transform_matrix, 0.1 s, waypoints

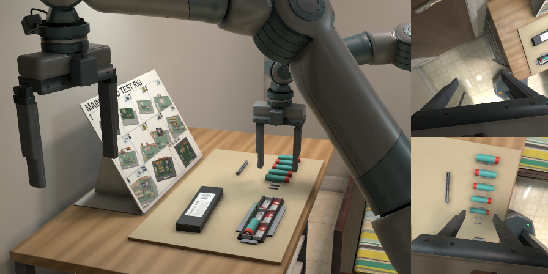R 618 -264 59, 0 0 -100, -96 -29 0, 81. L 559 457 307, 0 0 -100, 0 -100 0, 128. Base. Camera -47 962 599, 56 -76 -32, -81 -59 -1
right matrix: 0.287 -0.958 0.002 0.618 -0.958 -0.287 -0.002 -0.264 0.002 -0.001 -1.000 0.059; gripper: 0.081
left matrix: 1.000 0.000 -0.003 0.559 0.000 -1.000 0.000 0.457 -0.003 0.000 -1.000 0.307; gripper: 0.128
base: 0.000 0.000 0.000

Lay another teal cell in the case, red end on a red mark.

right matrix: 0.287 -0.958 0.002 0.618 -0.958 -0.287 -0.002 -0.264 0.002 -0.001 -1.000 0.037; gripper: 0.082
left matrix: 1.000 0.000 -0.002 0.559 0.000 -1.000 0.000 0.458 -0.002 0.000 -1.000 0.307
